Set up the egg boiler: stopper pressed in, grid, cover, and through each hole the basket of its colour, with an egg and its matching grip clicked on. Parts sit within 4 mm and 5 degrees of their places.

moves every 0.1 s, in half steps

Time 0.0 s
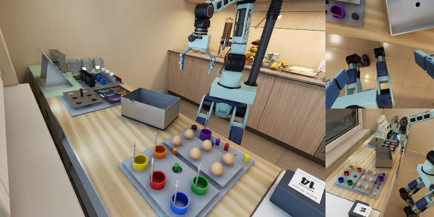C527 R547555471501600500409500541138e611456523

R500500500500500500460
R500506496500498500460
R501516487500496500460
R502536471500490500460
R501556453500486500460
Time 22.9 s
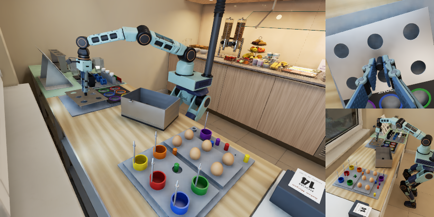C527 R381601504493599493431500573015e471516529

R529404492
R545406486500496500500
R563416478500494500500e562422477
R577434475502492501500e573420475
R589452471501492498500e577422483
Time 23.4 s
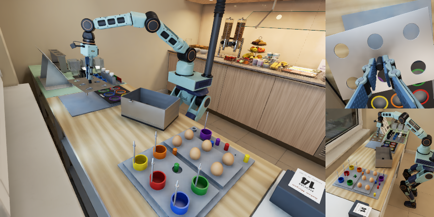C527 R395577499492599492428500569015e485496526

R595464470501492498500
R597474469501492498500
R601478467501490498500
R597478469501490498500
R597478469499492497500
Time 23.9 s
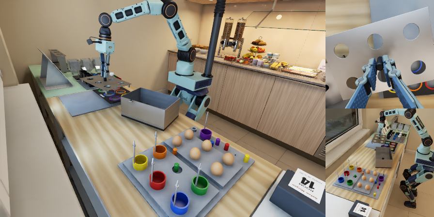C527 R422570490493599492422499563015e507478525

R598478468498492499500
R601478467500490500500
R601478467501490498500
R598480468499492497500
R598480468499492497500
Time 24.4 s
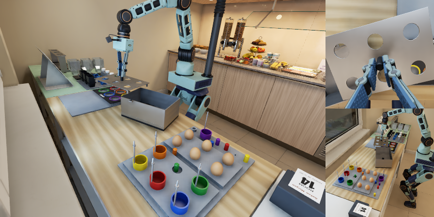C527 R446565482493599492418499557015e524467531

R600480469501490498500
R598484468501490498500
R592494470499492497500e539486520
R569518477498494499500
R545538486498496499500
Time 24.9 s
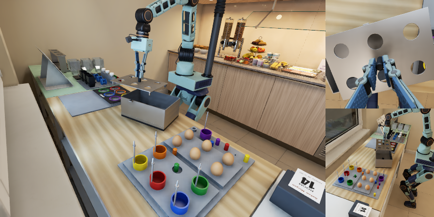C527 R474564474494599491413499550015e536462537

R521540492501498498500
R508528498
R503514499
hold
hold
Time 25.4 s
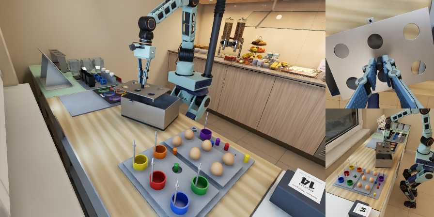C527 R477571473495599491413500549015e536463535

hold
hold
R510498495
R522502488
R536504480500498500500
R545506477498498499500
